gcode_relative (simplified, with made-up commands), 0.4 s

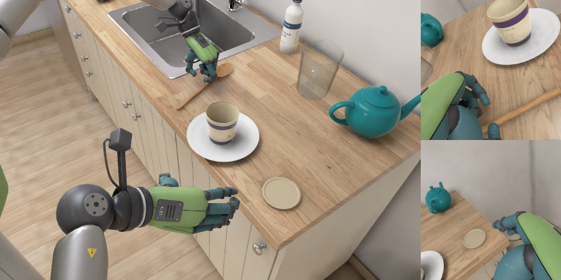R 496 29 1107, 26 72 -64, 94 -34 -1, 96, tips 15 -18 120, 21 108 123, 4 112 122, -13 113 118, -28 110 98. L 504 528 956, -11 -10 -99, -77 63 2, 17, tips 17 -25 106, 17 -69 107, 6 -43 75, -10 -40 66, -21 -39 60. Camera 498 -331 1630, 3 67 -74, 100 -4 0

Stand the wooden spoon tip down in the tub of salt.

T1 G91 G1 X0.0 Y0.0 Z0.0 A0.0 B0.0 C0.0 S95.6
T2 G91 G1 X0.1 Y-3.6 Z-37.4 A-0.1 B0.1 C-0.3 S16.4
